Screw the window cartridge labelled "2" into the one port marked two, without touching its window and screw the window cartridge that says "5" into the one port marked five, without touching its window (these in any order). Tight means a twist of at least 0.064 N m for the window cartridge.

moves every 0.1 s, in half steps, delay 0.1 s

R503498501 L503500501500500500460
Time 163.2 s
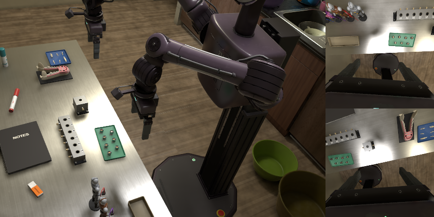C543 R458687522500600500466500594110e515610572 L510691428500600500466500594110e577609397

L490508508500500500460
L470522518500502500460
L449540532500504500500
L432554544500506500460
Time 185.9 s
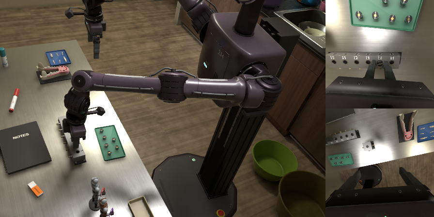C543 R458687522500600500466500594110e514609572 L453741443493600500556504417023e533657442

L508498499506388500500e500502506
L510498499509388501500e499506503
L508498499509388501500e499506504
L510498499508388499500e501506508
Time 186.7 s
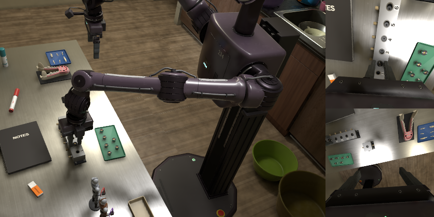C543 R458687522500600500466500594110e515609572 L453742443493600500579506561023e533657441

L508496497509388501500e500506506
L508500499509388501500e501512510
L510500499508394499500e501510510
L508498499506408500500e499502504
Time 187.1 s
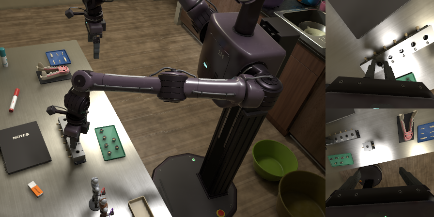C543 R458687522500600500466500594110e514609572 L453742443493600500506500600023e533657442

L508498499504432501500
L510498499503466501500
hold
L508498497500498500500
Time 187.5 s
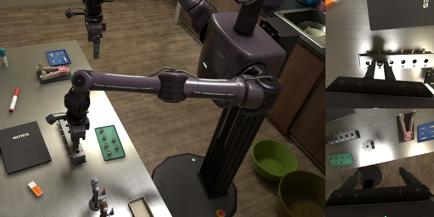C543 R458687522500600500466500594110e515609572 L454742443493600500465498594023e533657441

hold
hold
L510498499501500502477
hold
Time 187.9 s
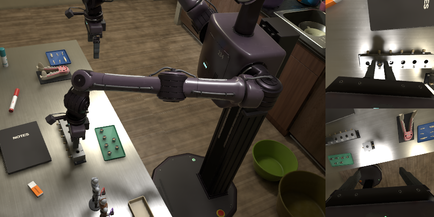C543 R458687522500600500466500594110e515609572 L453742443493600500464498593023e533658443

hold
hold
hold
hold
L508498499500510500500
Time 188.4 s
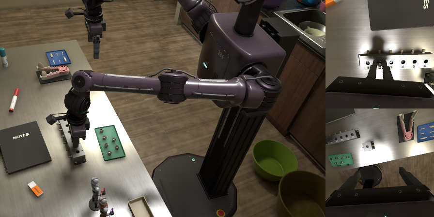C543 R458687522500600500466500594110e515609572 L453742443493600500464498593014e533657441

L508496499497538499500
L508496499496568499500
L508496499492590501500
L508496499492604501500
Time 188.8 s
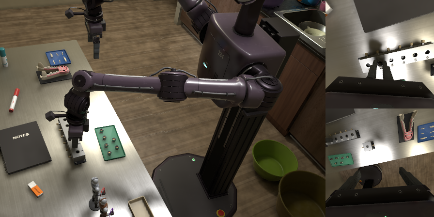C543 R458687522500600500466500594110e515609572 L453742443493600500492499600014e533656440

L508498499492610501500
L508498499492612501500e499496503
L508498499492612501500e501508508
L508498499490612501500e499510509
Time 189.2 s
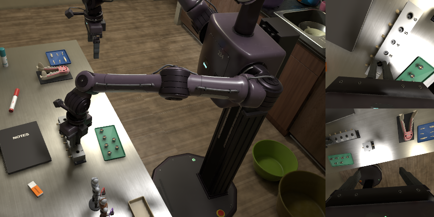C543 R458687522500600500466500594110e515609572 L453742443493600501569504572015e534651437

L508498499490612501500e501510510
L508498499492612501500e501508508
L508498499492612501500e500508506
L508498499492610501500e501510508
